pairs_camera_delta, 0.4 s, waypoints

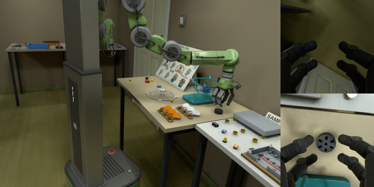R 453 53 1181, -5 93 36, -88 13 -46, 39, tips 19 -29 146, 18 26 146, -18 26 146, -18 -26 146. L -269 -333 1842, -5 93 36, -83 -23 50, 35, tips 18 26 147, 18 -25 147, -18 -25 147, -18 25 147. Base. Camera 516, 5 -93 -36

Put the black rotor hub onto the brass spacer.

R: position x=-1 y=+4 z=+5 grip=+6 thumb thumb_x=+0 thumb_y=-1 thumb_z=+0 index index_x=+0 index_y=+3 index_z=+0 middle middle_x=+0 middle_y=+3 middle_z=+1 ring ring_x=+0 ring_y=-2 ring_z=+1 | L: position x=+0 y=+0 z=+0 rotation rx=+0.0 ry=+0.0 rz=-0.1 grip=+1 thumb thumb_x=+0 thumb_y=+0 thumb_z=+0 index index_x=+0 index_y=+0 index_z=+0 middle middle_x=+0 middle_y=+0 middle_z=+0 ring ring_x=+0 ring_y=+0 ring_z=+0 | base forward=+0 left=+0 turn_left=+0.0
